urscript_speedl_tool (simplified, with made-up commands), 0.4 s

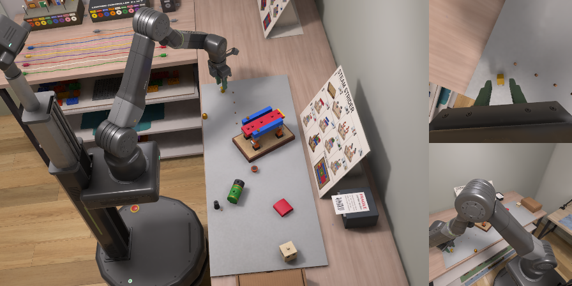R -143 1491 1544, 0 100 -1, 59 0 -81, 36. Base. Camera 1548, -9 77 63, 99 12 0

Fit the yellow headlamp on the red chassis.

speedl(in_tool([-0.001, -0.001, 0.026, 0.00, 0.00, 0.00]), a=5)
rq_move(172)
set_base([0.000, 0.000, 0.000])
